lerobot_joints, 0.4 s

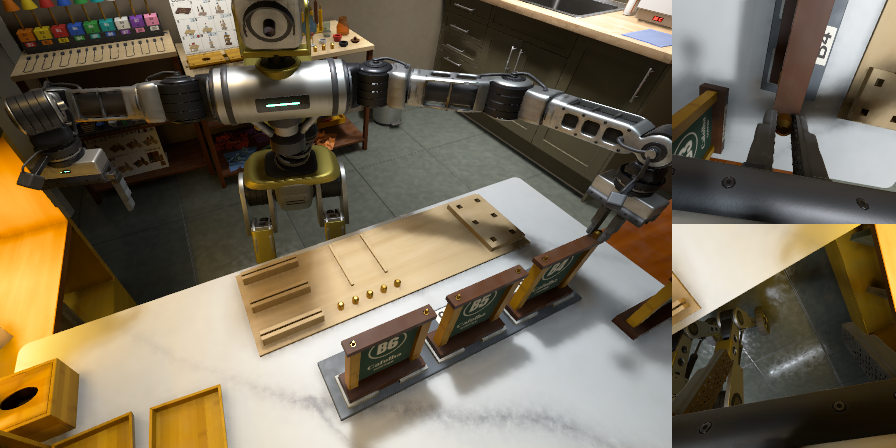R joints 107 103 -84 131 -78 110 -150, 249 -401 1032, 0 0 -100, 0 -100 0, 110. L joints 93 66 -87 43 -93 94 -98, 443 621 974, 1 0 -100, -96 -26 -1, 16. Torso joints 400. Base. Camera 854 4 1512, -70 10 -71, 16 99 -1
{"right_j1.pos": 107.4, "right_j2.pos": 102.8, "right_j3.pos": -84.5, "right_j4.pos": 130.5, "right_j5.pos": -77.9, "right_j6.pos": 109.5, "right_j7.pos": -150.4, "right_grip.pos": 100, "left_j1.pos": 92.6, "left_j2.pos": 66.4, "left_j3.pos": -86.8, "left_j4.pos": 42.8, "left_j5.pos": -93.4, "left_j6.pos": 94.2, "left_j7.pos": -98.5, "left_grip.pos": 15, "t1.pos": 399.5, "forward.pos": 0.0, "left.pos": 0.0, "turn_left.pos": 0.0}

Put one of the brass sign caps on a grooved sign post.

{"right_j1.pos": 107.4, "right_j2.pos": 102.3, "right_j3.pos": -84.4, "right_j4.pos": 130.5, "right_j5.pos": -77.7, "right_j6.pos": 109.6, "right_j7.pos": -149.8, "right_grip.pos": 100, "left_j1.pos": 90.5, "left_j2.pos": 65.7, "left_j3.pos": -86.9, "left_j4.pos": 41.2, "left_j5.pos": -92.5, "left_j6.pos": 92.4, "left_j7.pos": -99.3, "left_grip.pos": 0, "t1.pos": 399.0, "forward.pos": -0.1, "left.pos": 0.0, "turn_left.pos": 0.0}
